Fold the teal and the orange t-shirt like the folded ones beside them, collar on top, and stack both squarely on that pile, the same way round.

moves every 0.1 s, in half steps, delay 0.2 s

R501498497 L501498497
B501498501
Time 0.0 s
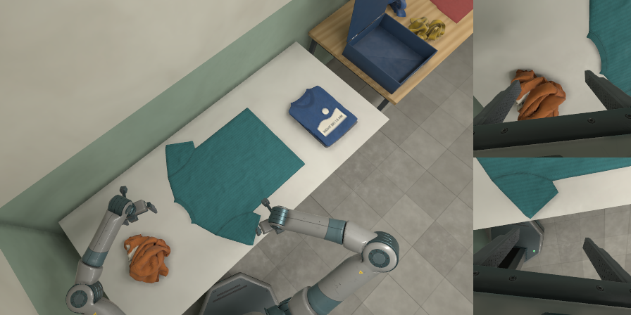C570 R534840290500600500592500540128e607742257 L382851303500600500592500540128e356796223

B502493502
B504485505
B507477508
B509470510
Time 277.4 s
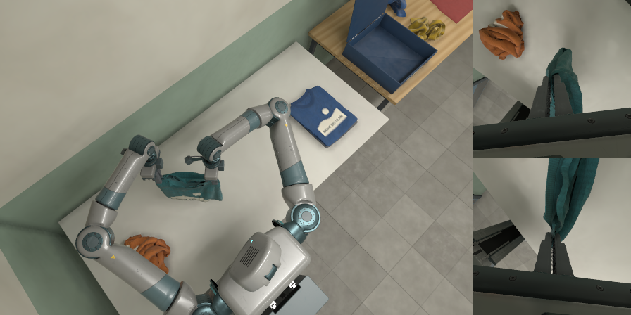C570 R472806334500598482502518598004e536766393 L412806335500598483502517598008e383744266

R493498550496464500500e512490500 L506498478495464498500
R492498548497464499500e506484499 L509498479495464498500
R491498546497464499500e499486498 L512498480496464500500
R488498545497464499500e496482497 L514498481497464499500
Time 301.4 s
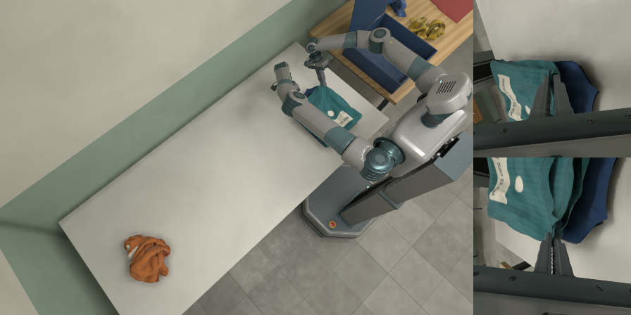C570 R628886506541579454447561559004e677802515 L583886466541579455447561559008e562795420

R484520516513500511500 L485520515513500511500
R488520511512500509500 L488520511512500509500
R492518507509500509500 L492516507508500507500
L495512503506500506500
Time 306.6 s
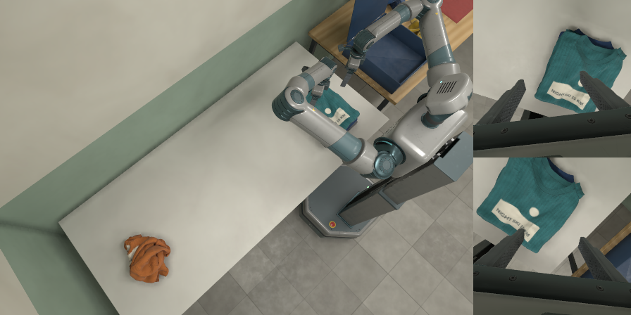C570 R640832482501600499534501594109e712756525 L593832447500600500535500594109e544735385

R520486471500514500500 L517486472499514498500
hold
hold
L503498496
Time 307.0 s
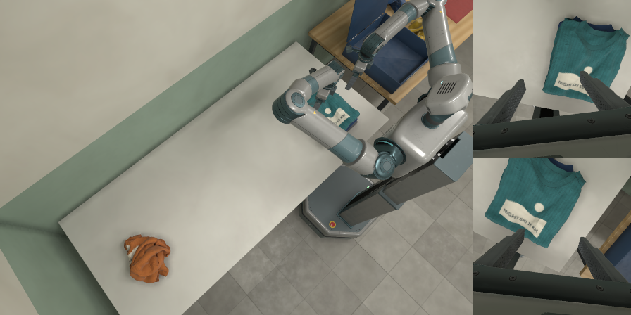C570 R645828476500600500546500589109e713751524 L597828440500600501546499589109e543732381

hold
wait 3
L502500499e505496504
Le505496504
hold
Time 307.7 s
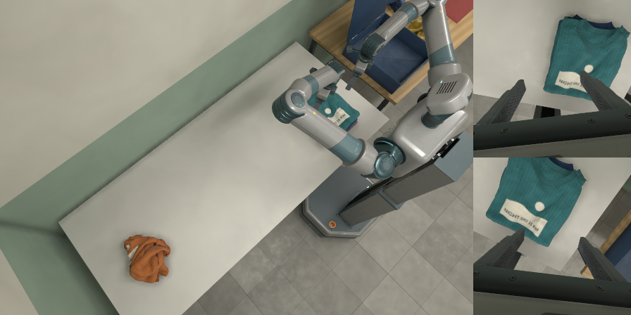C570 R645828475500600500547500589109e713751524 L598828440501600500547500588109e543732381

hold
hold
L501498497
B500503500
B500508500
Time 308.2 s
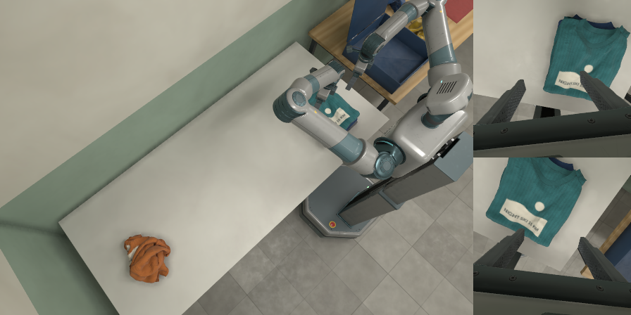C570 R645828475500600500547500589109e713751524 L598828440501600500547500588109e544731381

L500498496 B500513499
B500518499
B500524500
B500529500
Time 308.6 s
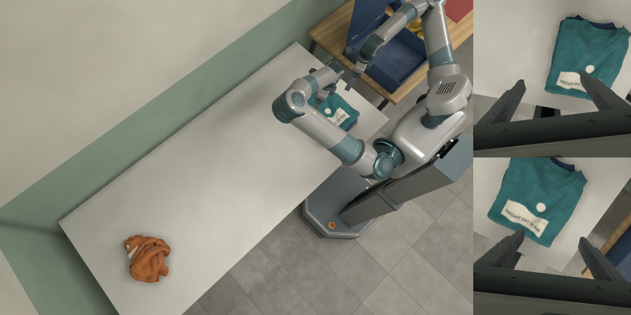C570 R643828474500600500547500588109e711751522 L596828438500600500547500588109e542731379

B500534499
B500538499
B500543499
B500547499
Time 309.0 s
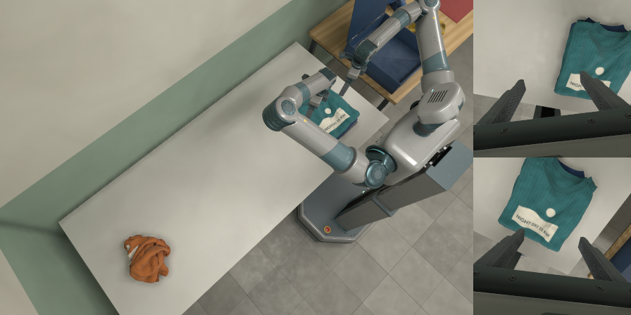C570 R635828467500600500547500588109e702751514 L588828431501600500547500588109e532731371

B500551499
B500555499
B500558499
B500561499
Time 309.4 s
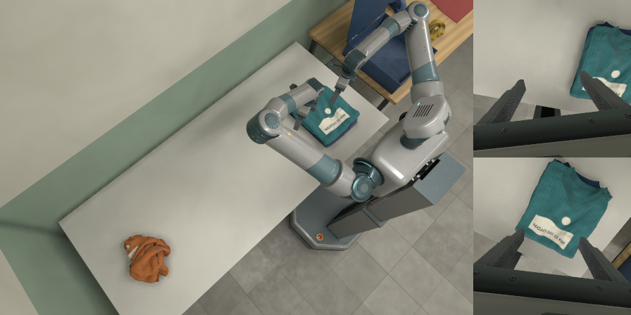C570 R619828452500600500547500588109e687751500 L572828417500600500547500588109e517731358

B500564499
B500567499
B500569499
B500571499
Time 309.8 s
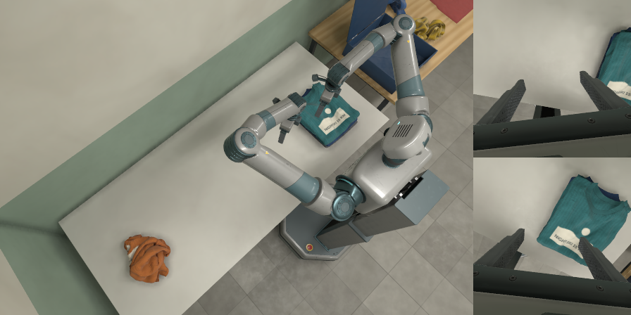C570 R599828434500600500547500588109e668751482 L552828399501600500548500588109e497731341

B500572498
B500572498
B500573499
B500573499
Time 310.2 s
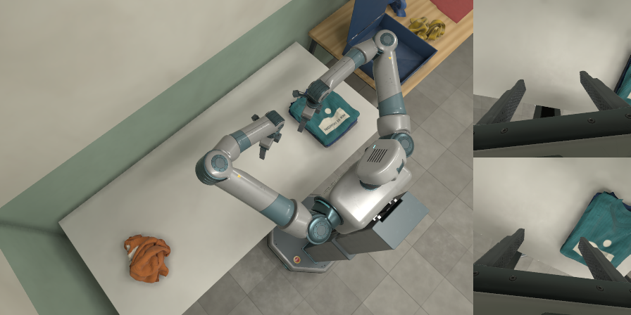C570 R576828413500600500548500588109e645751461 L529828379501600500548500588109e474731321

B500573498
B500572498
B500572499
B500570499
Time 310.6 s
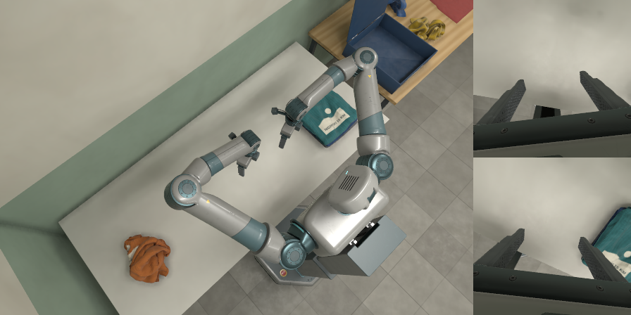C570 R555828395500600500548500588109e621751440 L508828361501600500548500588109e449731300

B500568499
B500566499
B501563499
B501560498
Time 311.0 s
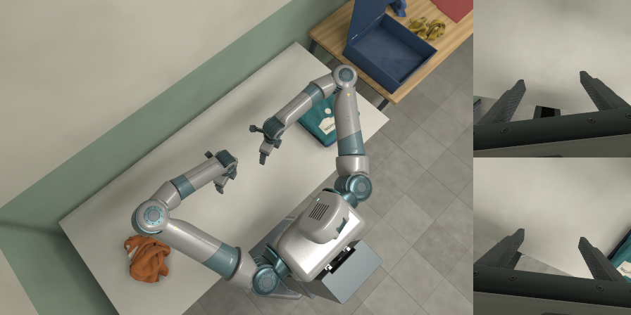C570 R531828375500600500548500587109e598751420 L484828340501600500549500587109e426731280

B500557499
B500554499
B500550499
B500545499
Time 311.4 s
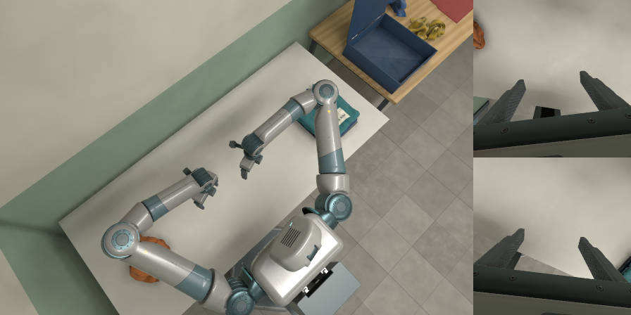C570 R511828357501600500549500587109e578751402 L463828323501600500549500587109e405731263

B500541499
B500537499
B500532499
B500527500
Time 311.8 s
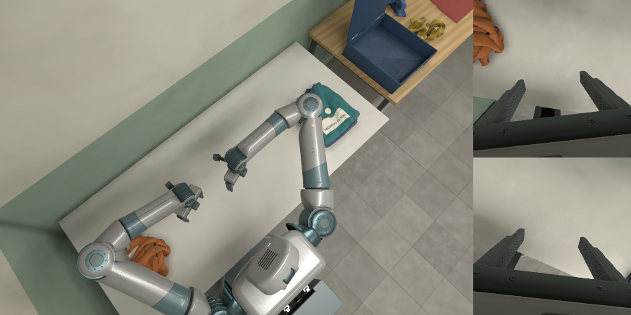C570 R495828343501600500549500587109e563751389 L447828309501600500549500587109e390731251

B500522500
B500516500
B500511500
B500506500
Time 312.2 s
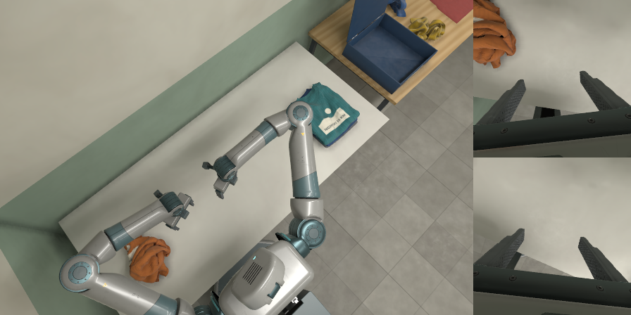C570 R484828334501600500549500587109e554751381 L436828300501600500549500587109e380731243

hold
hold
R501500497 L497500495
R497502495500500500496 L486504487500502500500
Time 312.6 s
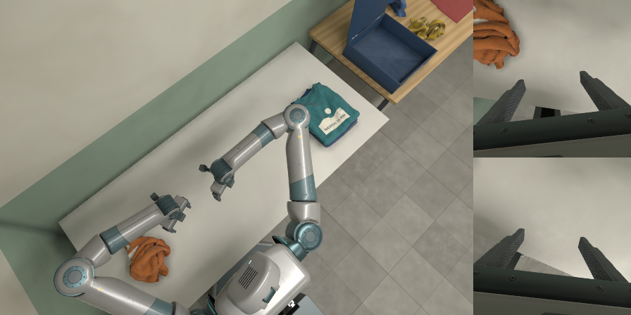C570 R481828332501600500549500587109e551751379 L433828298501600500550500587109e378731241

R489506488 L470512475500506500500
R482512485500500500492 L453518464500508500496
R475516480 L433526450500512500500
R471522477500498500492 L417532441500514500496
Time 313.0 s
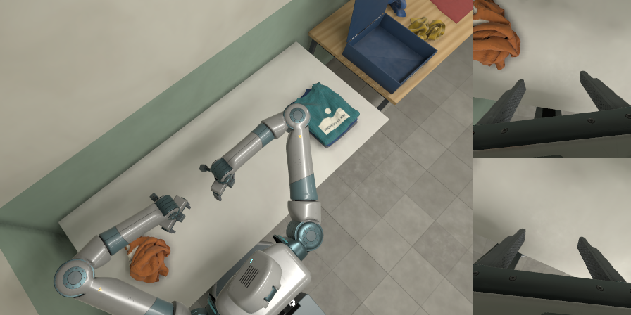C570 R481829332500600500549500587105e550751379 L432829297501600500550500586109e377732239

R467524473 L405538431500516500500e449542400
R466526471500498500492 L398542426501516502497e452542389
R463528470 L396542423501516502500
R464528472501498502493 L396542423501518502497
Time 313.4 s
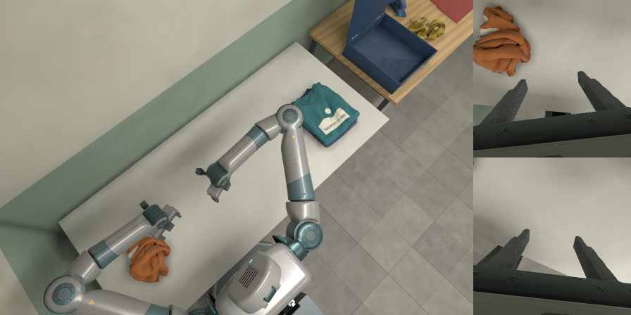C570 R477832328501600500549500587089e544753378 L420834288501600500557500582101e369738226

R464528472 L397542425498518501500
R466528471501498502492 L395542426498518501497
R467526473 L398542426499518503500e484546392
R468526474500500500496 L402540431499516503500e489550397
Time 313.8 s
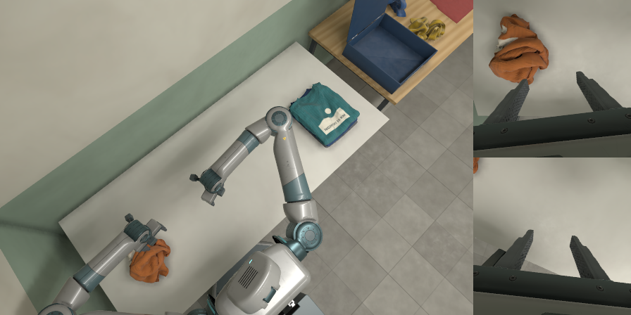C570 R471837324500600500548500588074e535756377 L403841276501600500565499576095e362746206

R471522477 L415534437499514503500
R478520480 L430528447499512503500
R483512486501498502500 L449518462
R491508491 L468512474501506502497
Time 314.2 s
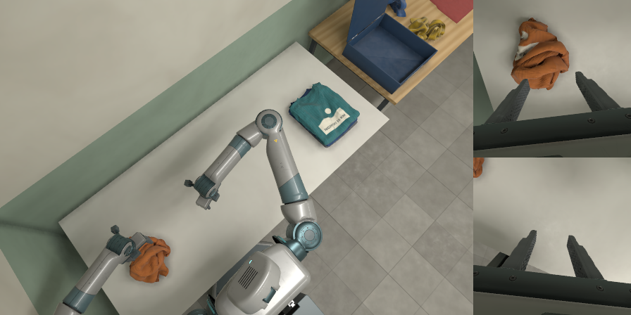C570 R465841320501600500548500588062e526758376 L388847266501600500571499571092e360754188

hold
L494502494
hold
L502498499498500501500
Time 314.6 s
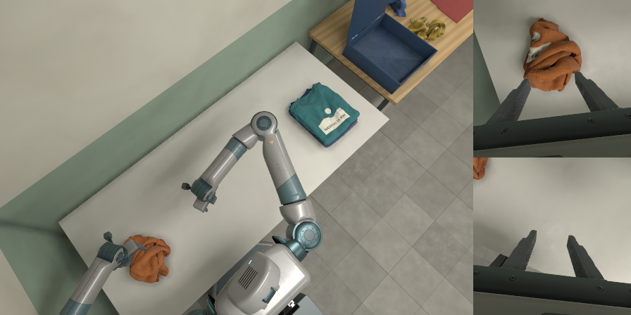C570 R462843318500600500547500588062e523759375 L379851260500600500574500567089e361758180

hold
hold
hold
hold
